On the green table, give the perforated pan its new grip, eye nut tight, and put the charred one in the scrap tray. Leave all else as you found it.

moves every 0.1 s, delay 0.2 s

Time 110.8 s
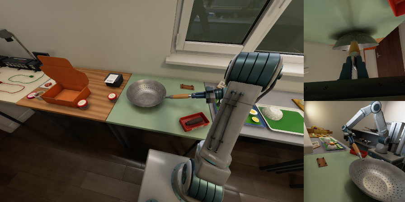C549 R569620362414541530464492407011e568537304

hold
R500500500499501501509
hold
hold
R500500500499501500490
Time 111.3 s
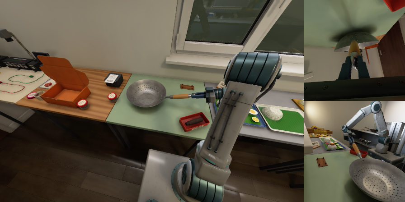C549 R569620362414541530462487408013e567537304

hold
hold
hold
R500500500499500501500
hold
hold
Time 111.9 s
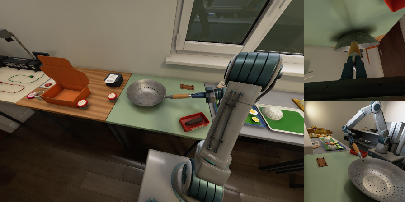C549 R568620362414541530462488408006e567537304

hold
R500500500500500501500
R500500500501499500538
hold
hold
hold
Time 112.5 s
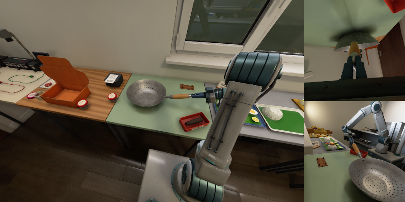C549 R569621362414541530463490408012e567537304

R501499500500500501509
R505497498
R511494496500500500522
R521489493
R529484491500501500525
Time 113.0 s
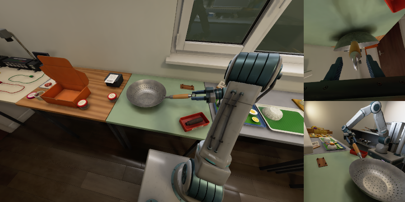C549 R569620361413540530463489408053e568538304

R533477489499501500500
R531474489498501501510
R524476491
R517484494498500501500
R508491498499500500500
